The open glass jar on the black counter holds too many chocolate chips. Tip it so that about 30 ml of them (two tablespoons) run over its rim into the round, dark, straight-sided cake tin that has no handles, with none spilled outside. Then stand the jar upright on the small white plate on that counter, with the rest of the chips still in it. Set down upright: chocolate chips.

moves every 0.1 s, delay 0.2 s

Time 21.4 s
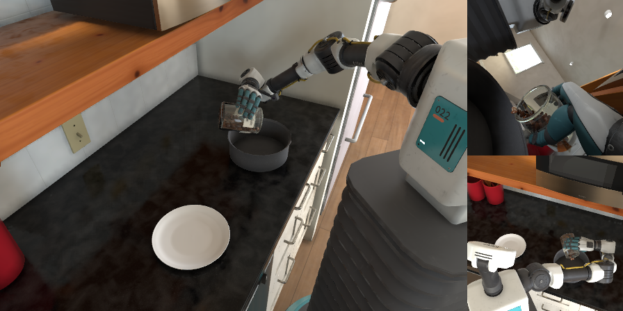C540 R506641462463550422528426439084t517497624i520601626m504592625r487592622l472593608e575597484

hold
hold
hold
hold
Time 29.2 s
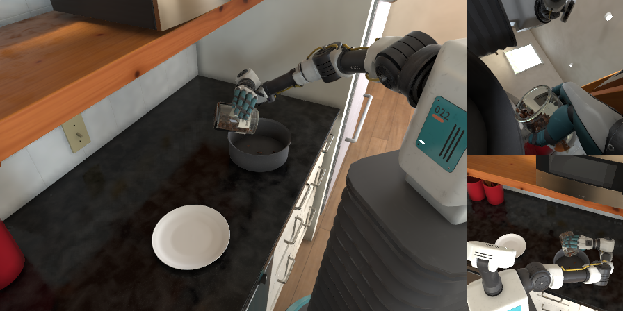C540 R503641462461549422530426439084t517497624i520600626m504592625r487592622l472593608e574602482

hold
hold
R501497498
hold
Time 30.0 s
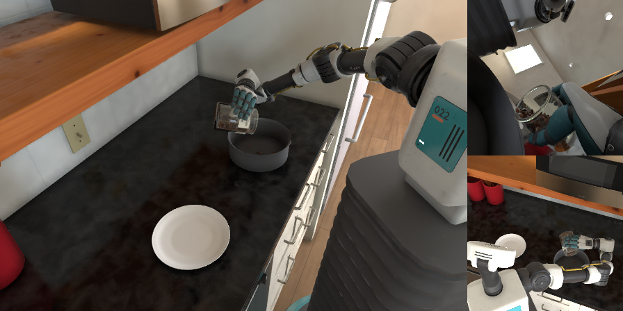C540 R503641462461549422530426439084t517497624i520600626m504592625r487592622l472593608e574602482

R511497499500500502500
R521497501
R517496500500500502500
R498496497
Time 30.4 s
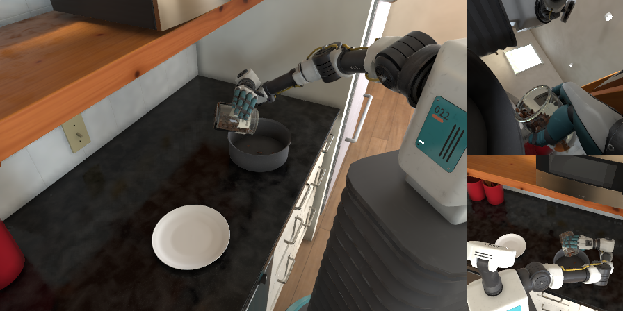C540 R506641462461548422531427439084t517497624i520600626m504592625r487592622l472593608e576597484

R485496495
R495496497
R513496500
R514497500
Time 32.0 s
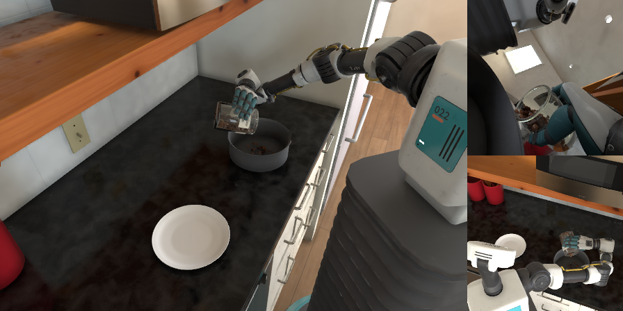C540 R503641462460548422531427440084t517497624i520600626m504592625r487592622l472593608e574603482

hold
hold
hold
hold
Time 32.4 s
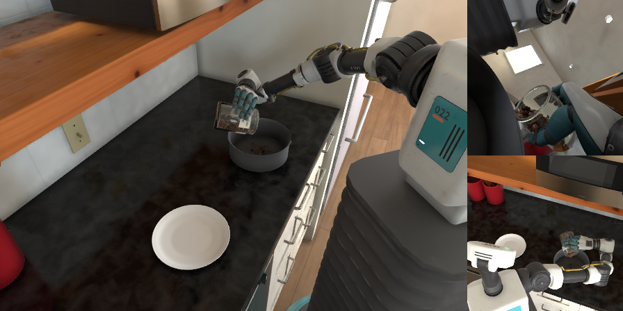C540 R504641462460548422531427440084t517497624i520600626m504592625r487592622l472593608e574602482

hold
hold
hold
hold
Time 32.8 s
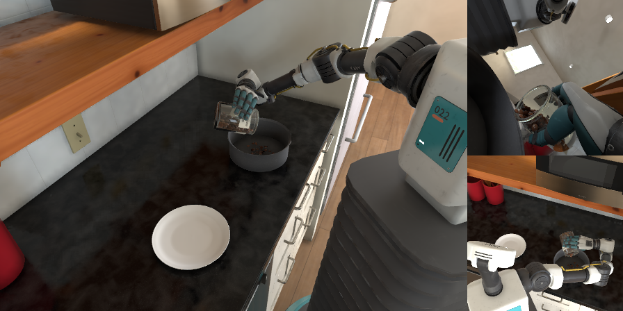C540 R504641462460548422531427440084t517497624i520600626m504592625r487592622l472593608e574602482

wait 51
R511496499
R521496500500500501500
R516497500500500502500
R497496497
R485496495
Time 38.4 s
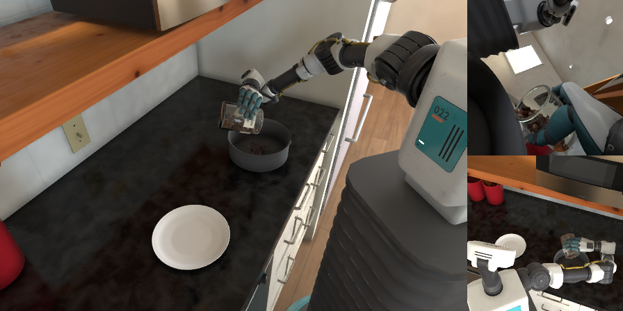C540 R509641463460547422532427440084t517497624i520600626m504592625r487592622l472593608e576595485

R496497497
R513497500
R514496500
R498496497
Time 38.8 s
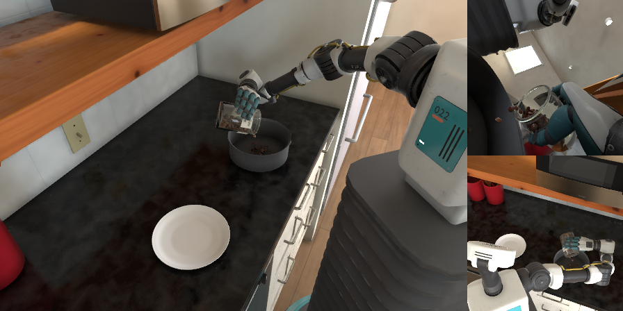C540 R506641462459547421532427440084t517497624i520600626m504592625r487592622l472593608e575600483

R485496495
R486497495
hold
hold
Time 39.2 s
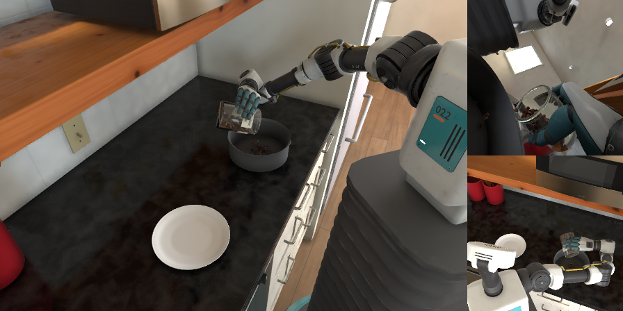C540 R504641462459546421533427440084t517497624i520600626m504592625r487592622l472593608e575601483

hold
hold
hold
hold
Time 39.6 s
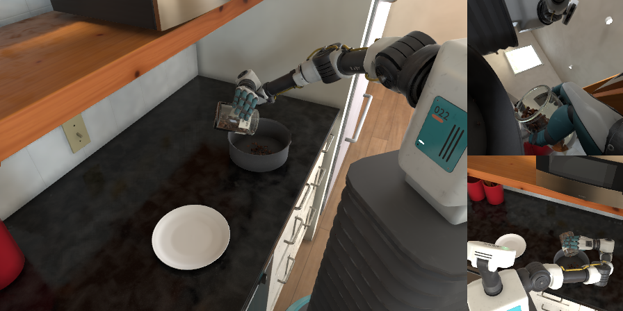C540 R504641462459547421532427440084t517497624i520600626m504592625r487592622l472593608e574603482

hold
hold
hold
hold
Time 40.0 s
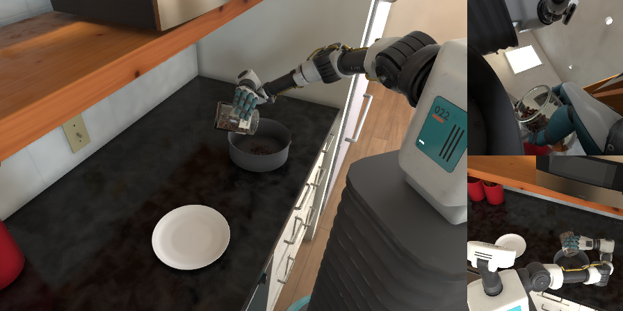C540 R504641462459547421532427440084t517497624i520600626m504592625r487592622l472593608e574603482

hold
hold
hold
R511496500
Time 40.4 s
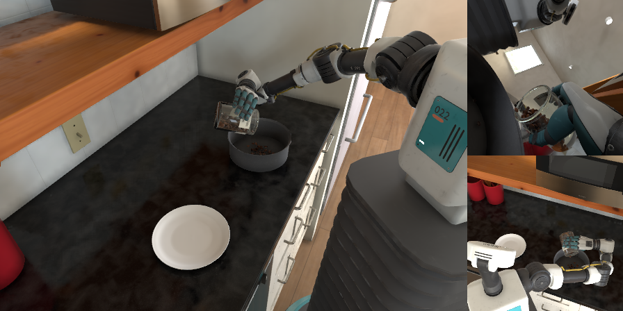C540 R504641462459547421532427440084t517497624i520600626m504592625r487592622l472593608e574603482

R521496501500500501500
R516496500
R497496497
R486496495500500501500
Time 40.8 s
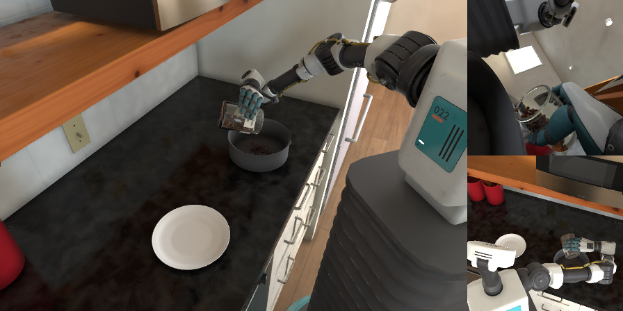C540 R508641463459547421533427440084t517497624i520600626m504592625r487592622l472593608e576597484

R497497497
R514497500
R511496499
R494496496
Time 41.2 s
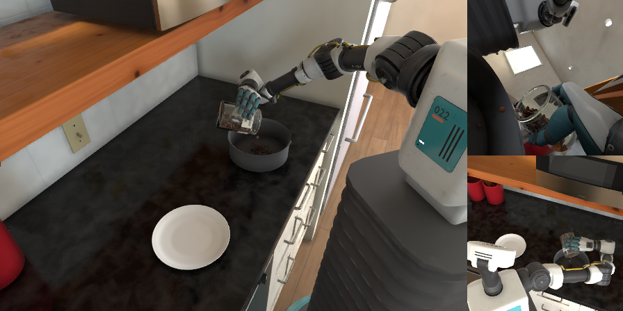C540 R506641463459546421533427440084t517497624i520600626m504592625r487592622l472593608e575600483

R484496495
R488497496
hold
hold
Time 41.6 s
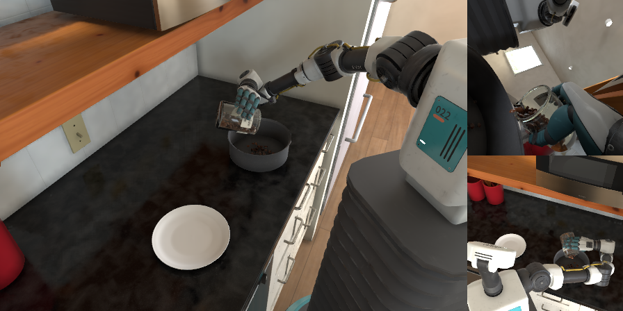C540 R504641462459546421533427440084t517497624i520600626m504592625r487592622l472593608e575601482

hold
hold
hold
hold
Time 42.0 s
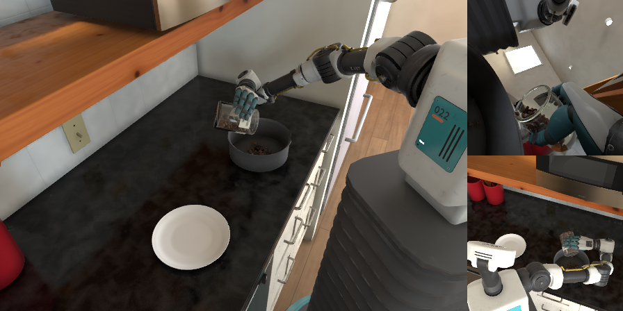C540 R504641462459546421533427440084t517497624i520600626m504592625r487592622l472593608e574603482

hold
hold
hold
hold
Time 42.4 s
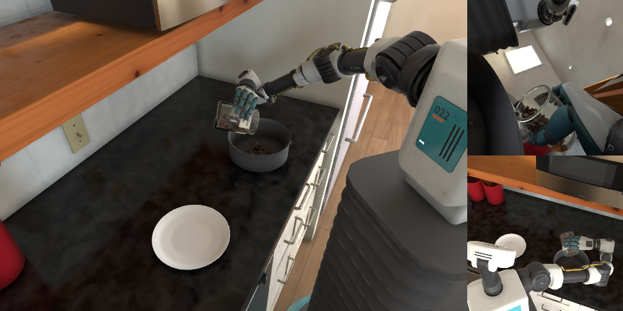C540 R504641462459546421533427440084t517497624i520600626m504592625r487592622l472593608e574603482

hold
hold
hold
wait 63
R511496499500500501500
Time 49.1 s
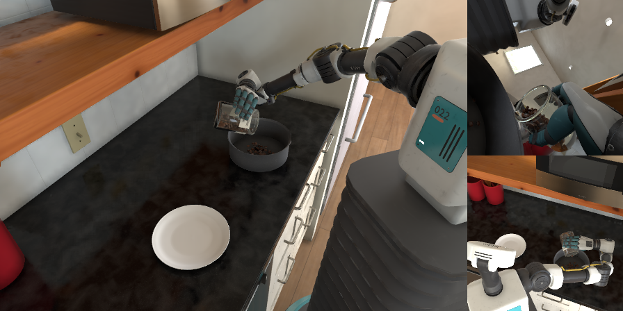C540 R504641462459546421533427440084t517497624i520600626m504592625r487592622l472593608e574603482

R521496501
R516497500501500501500
R497496497
R484496495500500501500
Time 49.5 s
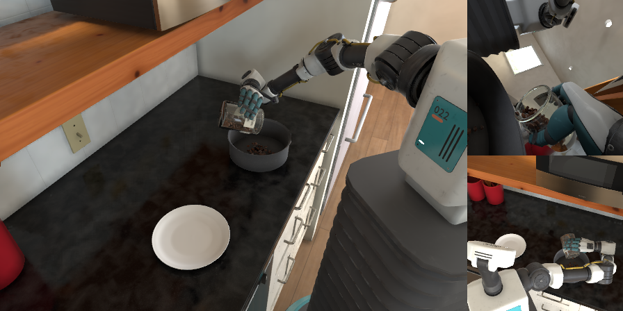C540 R508641463459546421533427440084t517497624i520600626m504592625r487592622l472593608e576597484

R486497495
hold
hold
hold
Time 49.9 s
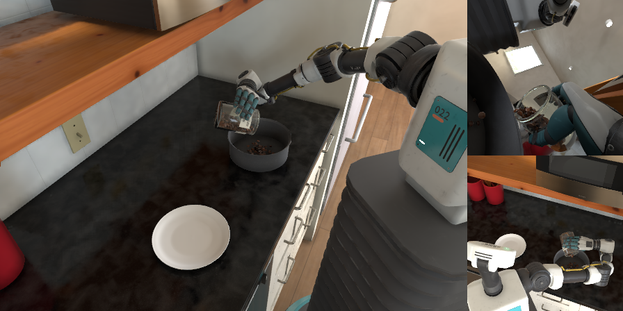C540 R504641462458546421534428440084t517497624i520600626m504592625r487592622l472593608e574602482

hold
hold
hold
hold
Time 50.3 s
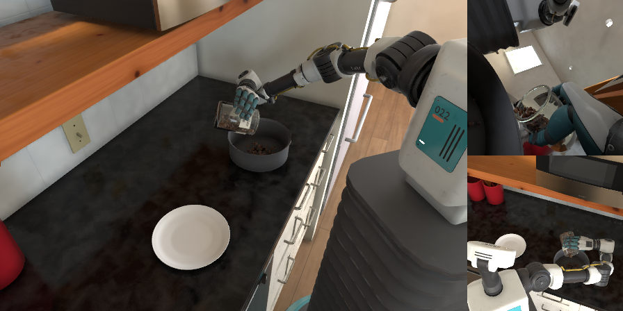C540 R504641462458546421534428440084t517497624i520600626m504592625r487592622l472593608e574602482

hold
hold
hold
hold
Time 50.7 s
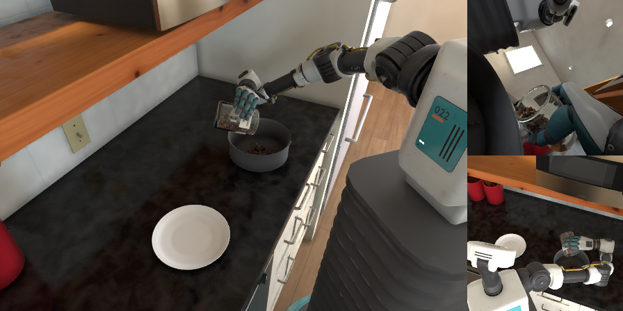C540 R504641462458546421534428440084t517497624i520600626m504592625r487592622l472593608e574602482

hold
R501496498500500499500
R499496498501500495500
R496495497502500491500
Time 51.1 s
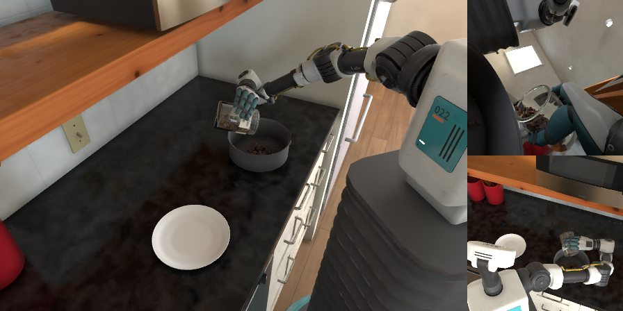C540 R504641462459546421533427440084t517497624i520600626m504592625r487592622l472593608e574602482

R494495497502500487500
R493494497502500483500
R493495497503500481500
R493495497503500481500
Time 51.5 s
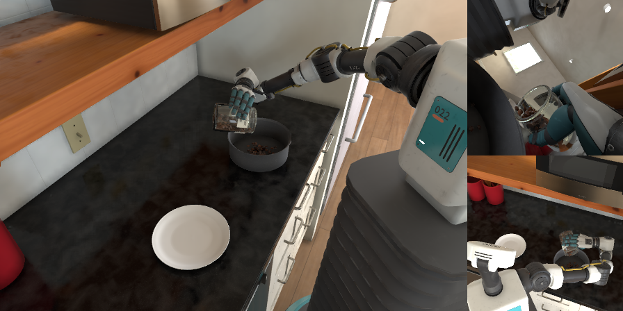C540 R502641462468555423520424438084t517497624i520600626m504592625r487592622l472593608e572602481

R494496497503500482500
R495496497503500481500
R495495497503501481500
R495493497503501481500
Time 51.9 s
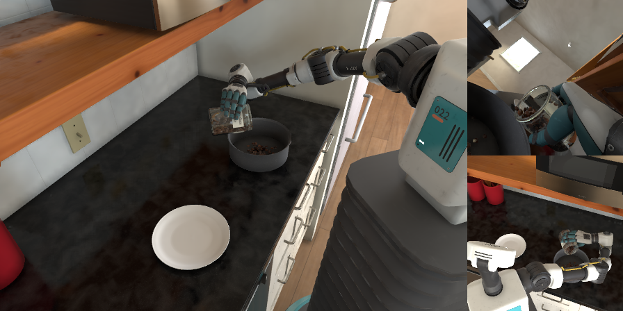C540 R499641461483563425501424435084t517497624i520600626m504592625r487592622l472593608e569604480

R495488494503500482500
R495484490502500482500
R494485484502500481500
R493490478502500481500
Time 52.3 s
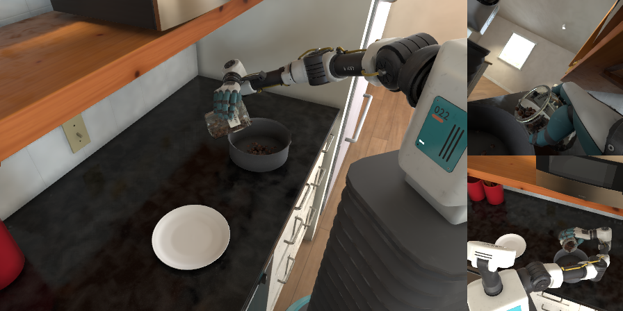C540 R497638460501569427481429432084t517497624i520600626m504592625r487592622l472593608e566604479

R491494474502500482500
R491496471502500482500
R490496469502501481500
R490497468502502481500
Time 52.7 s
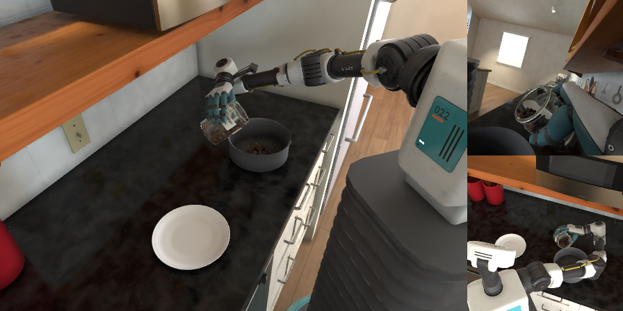C540 R495636452520568429463439430084t516497624i520600626m504592625r487592622l472593608e563605478

R489498467502502481500
R489499465502502481500
R488499463501502482500
R488500461501502482500
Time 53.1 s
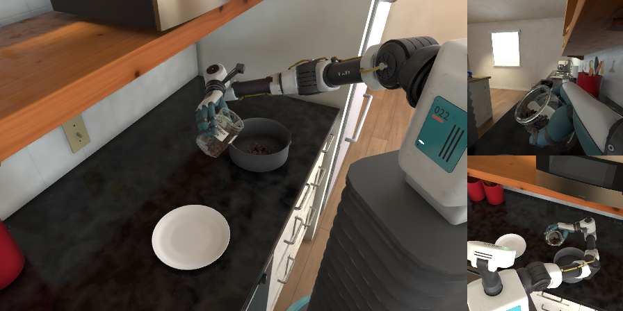C540 R490636437539561431444456430084t515497624i520600626m504592625r487592622l472593608e558612471

R487501457501503481500
R486501453501503481500
R485502450501503483500
R485504448501504485500
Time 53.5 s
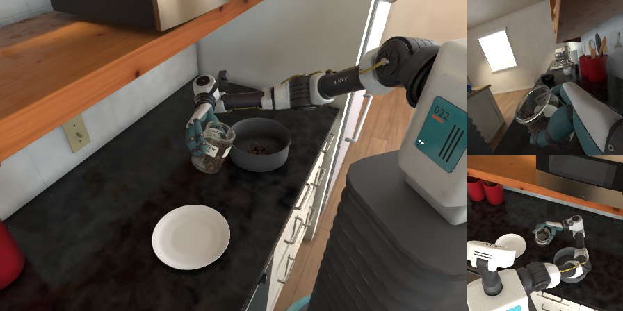C540 R486636422551551430434472431084t515497624i521600626m504592625r487593622l472593608e553618464

R486506448501504487500
R487507448501504489500
R487508448501505491500
R488509448502505492500
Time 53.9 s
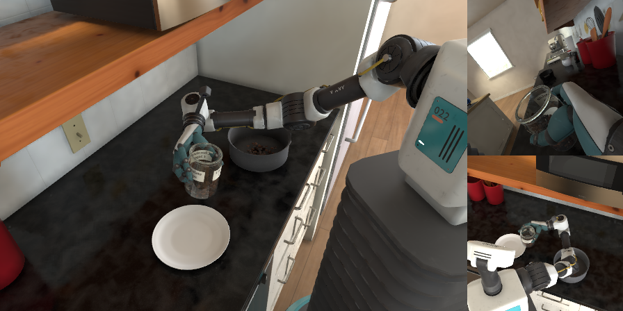C540 R479639400557540429426487434084t514497624i521600626m504593625r487593622l472593608e547626451

R490514454502503494500
R492520461502502495500
R495520473501502497500
R498515485
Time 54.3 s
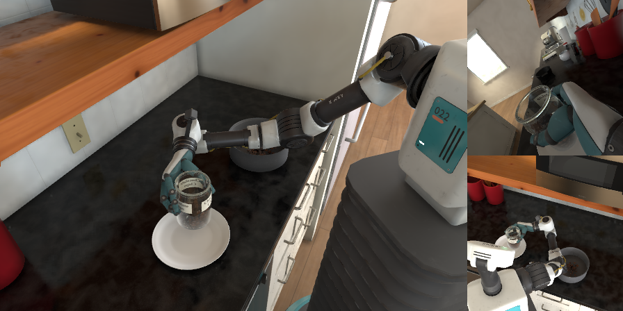C540 R474645380558535427422497437084t514497624i521600626m504593625r487593622l472593608e543632437

R500507495
hold
hold
hold
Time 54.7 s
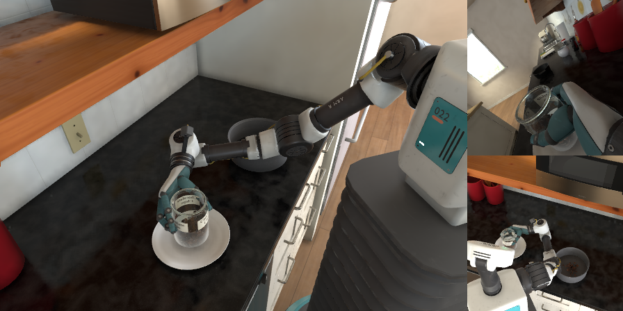C540 R473651374558534426421499438084t514497624i521600626m504593625r487593622l472593608e541633430

hold
hold
R501498500500500499500
R501498501
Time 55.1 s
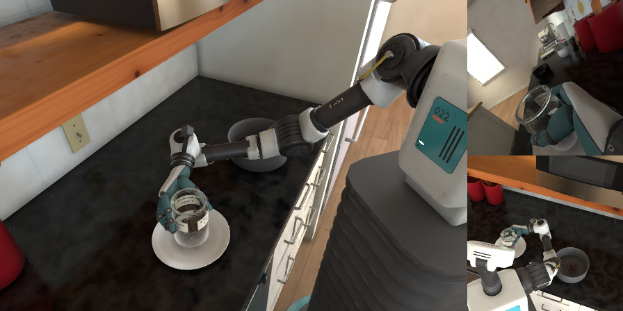C540 R473651374558534426421499438084t514497624i521600626m504593625r487593622l472593608e541633430

hold
hold
hold
R501501499
R501504499
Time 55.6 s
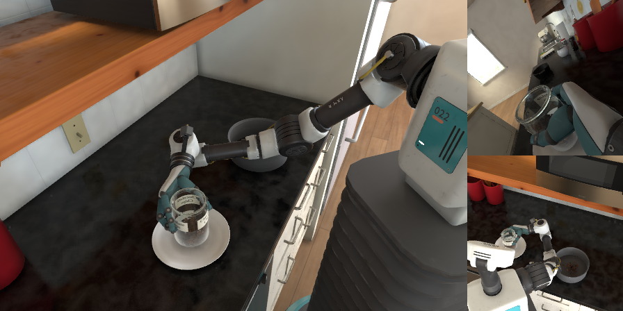C540 R473651375558534426421500438084t514497624i521600626m504593625r487593622l472593608e541633430

R501507499
R502507499
R502506500
R501504500
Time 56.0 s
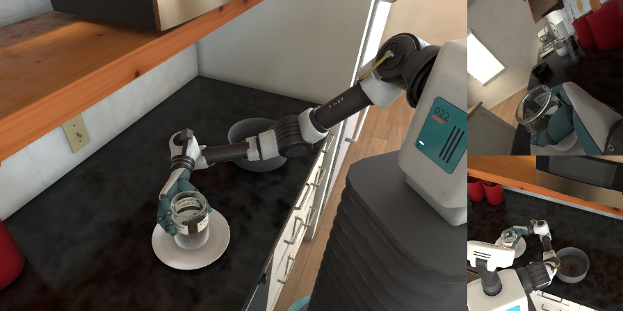C540 R473654374558534426421500438084t514497624i521600626m504593625r487593622l472593608e541633429

hold
R502500499
hold
hold
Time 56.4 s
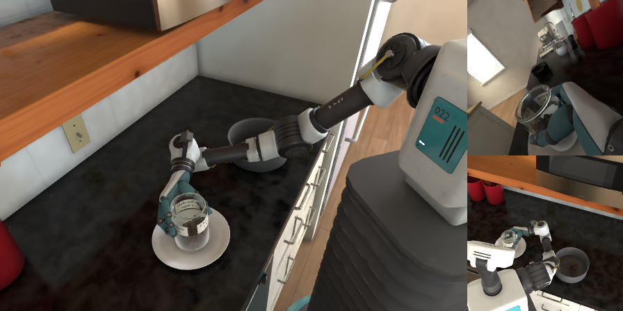C540 R472655375558534426421500438084t515497624i521601626m504593625r487593622l472593608e540633429

hold
hold
hold
hold
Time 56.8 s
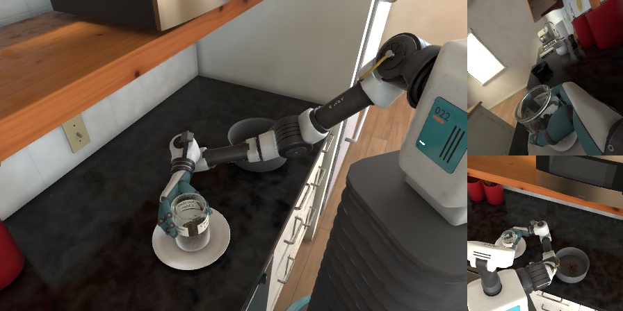C540 R473655374558534426421500438084t516497624i521601626m504593625r487593622l472593608e540633429

Rt500541497i500481503m500488499
R501500500t500519501i500491502m500495500r500498500
R500500500t500499500i500501500m500501500r500501500
R500500501t500498500i500501500m500503500r500503500l500502499
Rt499496500m500505500r500505500l500504498
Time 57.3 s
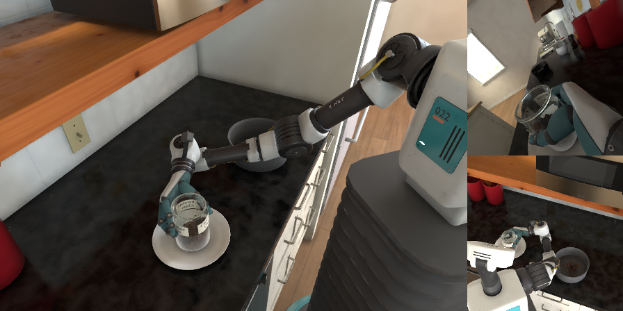C540 R473656375558534426421500438086t516496624i521602626m504593625r487593622l472593608e540633429

R500499501t499491499i500501500m500513500r500509500l500508496
Rt499491498i500502499m500511500r500508500l500508496
R500498501t499495498i500503499r500507500
R498497504t500501500r500505500l499506497
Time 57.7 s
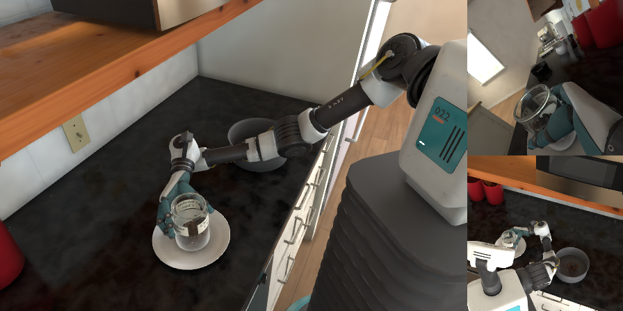C540 R472656375558534426421500438096t515488623i521603625m504603626r487600622l473596607e540633429

R495494508i500504499l499506497
R489490515l499506497
R484486522
R480479527i500501500
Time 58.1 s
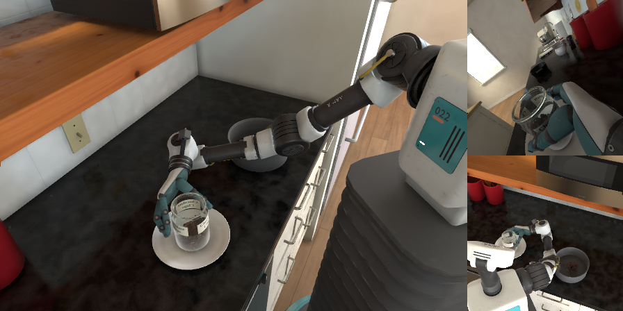C540 R470655378558534426421500438096t515487622i521605624m504606625r487607622l472602604e538632429

R478474529
R479470528
R482469525
R488475517
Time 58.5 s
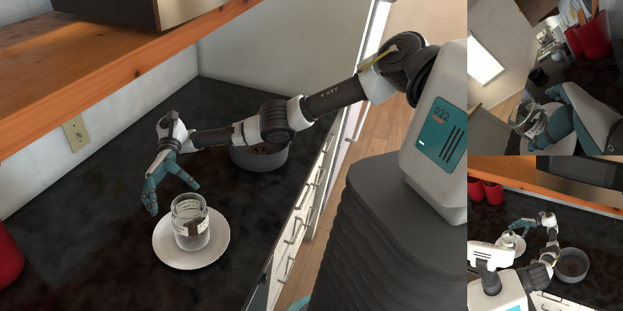C540 R460645391558534426421500439096t515488623i521606624m504607625r487607622l472604602e526618431

R494482510
R499490504
hold
hold
